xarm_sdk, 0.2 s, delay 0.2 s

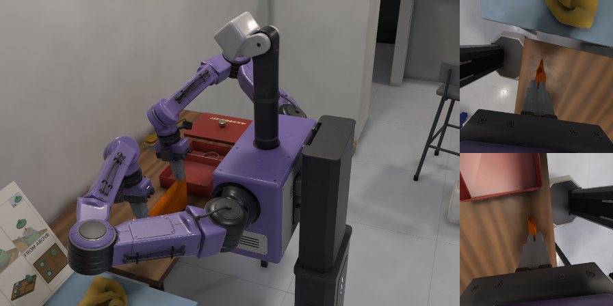R 358 -72 919, -15 0 -99, -99 0 15, 2. L 358 147 919, -15 0 -99, 99 0 -15, 2. Base. Camera -323 1054 1803, 35 -77 -53, -92 -38 -5
right.set_servo_cartesian([358.2, -72.2, 919.2, 171.3, 0.3, -89.9])
right.set_gripper_position(20)
left.set_servo_cartesian([357.8, 147.4, 919.4, -171.5, 0.2, 90.2])
left.set_gripper_position(21)
base.move(0.0, 0.0, 0.0)

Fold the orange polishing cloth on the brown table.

right.set_servo_cartesian([296.9, -73.0, 925.8, 162.1, 0.1, -89.9])
right.set_gripper_position(0)
left.set_servo_cartesian([296.3, 147.3, 925.9, -162.0, 0.0, 90.2])
left.set_gripper_position(0)
